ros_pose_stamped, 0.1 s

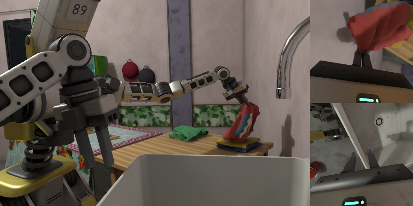R 361 -227 236, 14 10 -98, 99 1 15, 34. L 569 678 223, 50 41 -76, -86 30 -40, 5. Base. Camera 654 -608 400, -40 91 -12, 91 40 -5
right_pose: {position: {x: 0.3611, y: -0.2272, z: 0.2364}, orientation: {x: 0.697, y: 0.712, z: 0.087, w: 0.016}}
right_gripper: {position: 0.0337}
left_pose: {position: {x: 0.5693, y: 0.6777, z: 0.2233}, orientation: {x: -0.591, y: 0.730, z: 0.001, w: 0.343}}
left_gripper: {position: 0.0048}
base: {forward: 0.0000, left: 0.0000, turn_left: 0.000}

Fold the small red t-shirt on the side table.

right_pose: {position: {x: 0.3609, y: -0.2271, z: 0.2365}, orientation: {x: 0.697, y: 0.712, z: 0.087, w: 0.016}}
left_pose: {position: {x: 0.5746, y: 0.6781, z: 0.2217}, orientation: {x: -0.593, y: 0.728, z: -0.007, w: 0.345}}
left_gripper: {position: 0.0017}
